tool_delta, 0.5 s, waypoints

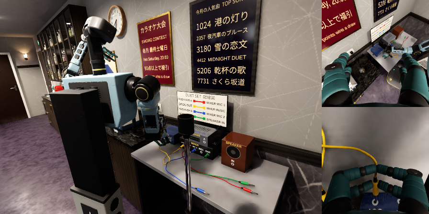R -43 627 1099, 0 100 -1, -71 0 71, 0, tips 19 -4 108, 19 7 108, -19 11 107, -19 -11 108. L -358 -45 1263, 75 66 1, 1 0 -100, 112, tips 19 66 131, 19 -66 131, -19 -66 131, -19 66 131. Base. Camera 651, -2 28 96, 100 8 0

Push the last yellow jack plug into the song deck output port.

R474499508500499503500t500514487i500480479m500481482r500520481 L500500500 B500500500
